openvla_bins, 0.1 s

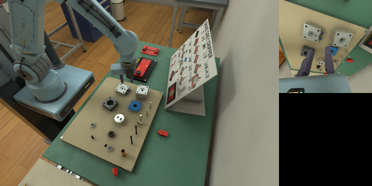R -43 -61 707, 2 64 77, 99 -9 5, 32. Base. Camera 602, -2 -64 -77

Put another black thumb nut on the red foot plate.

122 136 113 127 112 110 113 128 128 128
